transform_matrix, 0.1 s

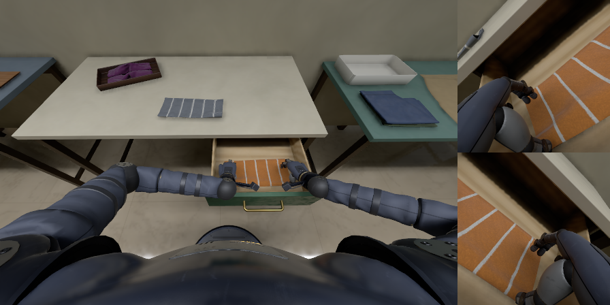R 426 -278 723, 13 2 -99, 99 11 13, 72, tips 15 3 124, 23 90 125, 6 90 125, -10 41 66, -21 39 60. L 423 -13 725, 13 -1 -99, -99 6 -13, 71, tips 15 -4 125, 24 -90 126, 6 -90 125, -10 -41 65, -22 -39 59. Base. Head 0 57. Camera 120 0 1402, 54 0 -84, 0 -100 0
right matrix: -0.113 0.986 0.126 0.426 0.994 0.112 0.017 -0.278 0.003 0.127 -0.992 0.723; gripper: 0.072; thumb: 0.015 0.003 0.124; index: 0.023 0.090 0.125; middle: 0.006 0.090 0.125; ring: -0.010 0.041 0.066; little: -0.021 0.039 0.060
left matrix: -0.057 -0.989 0.134 0.423 -0.998 0.056 -0.009 -0.013 0.002 -0.135 -0.991 0.725; gripper: 0.071; thumb: 0.015 -0.004 0.125; index: 0.024 -0.090 0.126; middle: 0.006 -0.090 0.125; ring: -0.010 -0.041 0.065; little: -0.022 -0.039 0.059
base: 0.000 0.000 0.000
head: 0.000 1.001

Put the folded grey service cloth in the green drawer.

right matrix: -0.113 0.986 0.120 0.426 0.994 0.112 0.017 -0.278 0.003 0.121 -0.993 0.731; gripper: 0.076; thumb: 0.015 0.002 0.124; index: 0.023 0.092 0.125; middle: 0.006 0.092 0.125; little: -0.021 0.039 0.059
left matrix: -0.056 -0.991 0.125 0.422 -0.998 0.056 -0.009 -0.013 0.002 -0.126 -0.992 0.732; gripper: 0.076; thumb: 0.015 -0.001 0.125; index: 0.024 -0.093 0.126; middle: 0.006 -0.092 0.125; little: -0.021 -0.039 0.059
